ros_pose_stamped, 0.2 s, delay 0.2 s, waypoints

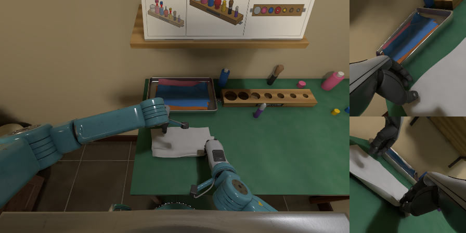R 349 -122 785, 34 -1 -94, 94 -2 34, 0, tips 14 38 125, 21 48 125, 3 47 126. L 450 38 793, -15 0 -99, -99 2 15, 26, tips 15 -28 124, 21 -71 126, 4 -66 126. Base. Head 0 57. Camera 134 0 1360, 54 0 -84, 0 -100 0
right_pose: {position: {x: 0.3490, y: -0.1218, z: 0.7854}, orientation: {x: 0.703, y: 0.690, z: 0.121, w: 0.123}}
right_gripper: {position: 0.0000}
right_thumb: {thumb_x: 0.0136, thumb_y: 0.0378, thumb_z: 0.1249}
right_index: {index_x: 0.0213, index_y: 0.0482, index_z: 0.1250}
right_middle: {middle_x: 0.0032, middle_y: 0.0472, middle_z: 0.1256}
left_pose: {position: {x: 0.4501, y: 0.0377, z: 0.7928}, orientation: {x: 0.699, y: -0.711, z: -0.052, w: 0.052}}
left_gripper: {position: 0.0255}
left_thumb: {thumb_x: 0.0152, thumb_y: -0.0278, thumb_z: 0.1243}
left_index: {index_x: 0.0211, index_y: -0.0706, index_z: 0.1261}
left_middle: {middle_x: 0.0041, middle_y: -0.0661, middle_z: 0.1256}
base: {forward: 0.0000, left: 0.0000, turn_left: 0.000}
head: {pan: -0.001, tilt: 1.000}

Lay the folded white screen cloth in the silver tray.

right_pose: {position: {x: 0.3487, y: -0.1220, z: 0.7851}, orientation: {x: 0.702, y: 0.690, z: 0.123, w: 0.124}}
right_thumb: {thumb_x: 0.0200, thumb_y: 0.0756, thumb_z: 0.1053}
right_index: {index_x: 0.0184, index_y: 0.0248, index_z: 0.1118}
right_middle: {middle_x: 0.0057, middle_y: 0.0343, middle_z: 0.1179}
left_pose: {position: {x: 0.4112, y: 0.0474, z: 0.8039}, orientation: {x: 0.701, y: -0.713, z: -0.026, w: 0.027}}
left_gripper: {position: 0.0274}
left_thumb: {thumb_x: 0.0152, thumb_y: -0.0260, thumb_z: 0.1245}
left_index: {index_x: 0.0210, index_y: -0.0681, index_z: 0.1254}
left_middle: {middle_x: 0.0041, middle_y: -0.0689, middle_z: 0.1255}
base: {forward: -0.0003, left: -0.0006, turn_left: 0.000}
head: {pan: -0.011, tilt: 1.000}
